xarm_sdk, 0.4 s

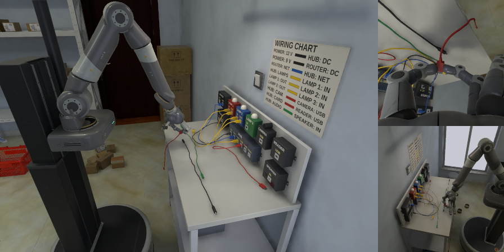R 506 236 81, 28 31 -91, -79 62 -4, 10, tips 0 -19 158, 30 121 160, 0 14 160, -30 126 156. Camera 507 -860 671, 4 89 -45, 100 -4 -1
arm.set_servo_cartesian([505.8, 235.9, 81.4, -177.8, 24.6, -127.3])
arm.set_gripper_position(55)
arm.move_thumb(0.0, -18.6, 157.7)
arm.move_index(30.3, 120.9, 160.4)
arm.move_middle(0.0, 14.4, 159.6)
arm.move_ring(-30.3, 125.6, 155.8)

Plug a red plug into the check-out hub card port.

arm.set_servo_cartesian([509.1, 175.3, 85.9, -176.5, 26.8, -134.4])
arm.set_gripper_position(0)
arm.move_thumb(0.0, -12.9, 154.1)
arm.move_index(30.3, 121.1, 160.4)
arm.move_middle(0.0, 4.7, 154.7)
arm.move_ring(-30.3, 125.4, 156.0)
